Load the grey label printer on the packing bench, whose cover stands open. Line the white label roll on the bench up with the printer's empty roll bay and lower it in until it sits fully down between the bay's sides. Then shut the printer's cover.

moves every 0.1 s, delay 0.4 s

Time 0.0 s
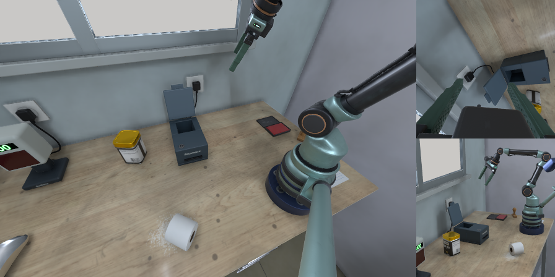C543 R520541385469586540477534409080

hold
R499501497500499500500
R496502492501498501500
R492503483503495503500
R486504473504491504500
R482508462504488505500
R478511454503485505500
R476513449502483505500
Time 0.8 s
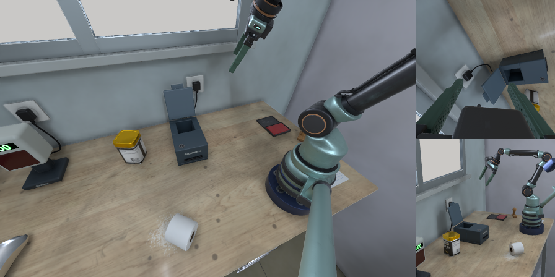C543 R518542381466585540479535409080

R475514447501482505500
R475516446499482504500
R476518446497482502500
R476519445497482500500
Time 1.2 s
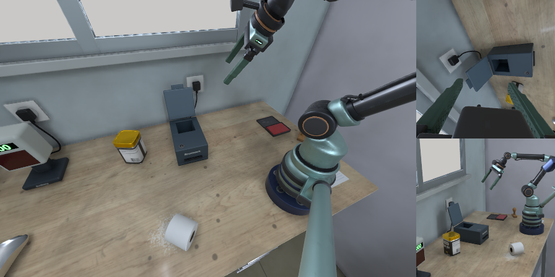C543 R511546364453580537495539408080

R477520445496482499500
R478522445496482497500
R479523446497482495500
R481525447498482493500
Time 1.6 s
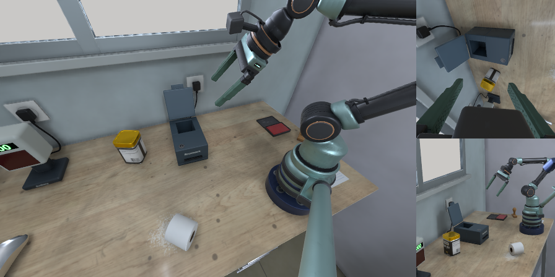C543 R502553344442579522517538409080

R482525448499482491500
R483525451500483490500
R484525453501484489500
R487526456501485488500
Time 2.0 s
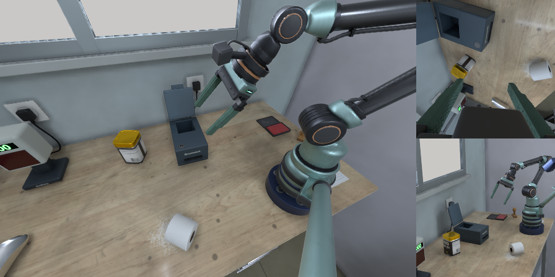C543 R495561326444582507538533414080

R488527459502485488500
R489527462503486487500
R490527464504486487500
R491527467504487487500
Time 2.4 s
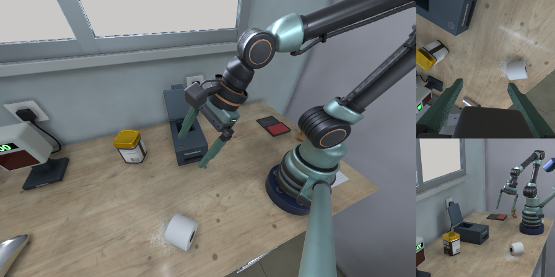C543 R488573305459591495564525427080

R492529470505487486500
R493531473505488487500
R494533477505489488500
R496532483504491490500
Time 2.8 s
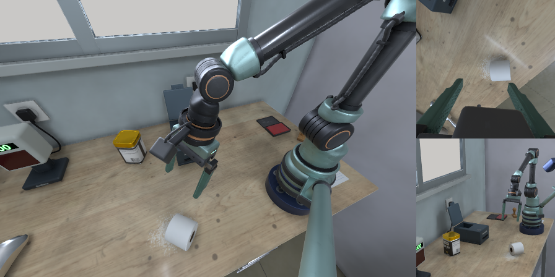C543 R484584292477597494580515443080

R497530488503492493500
R498523494502495496500
R499516498501497498500
R500509500
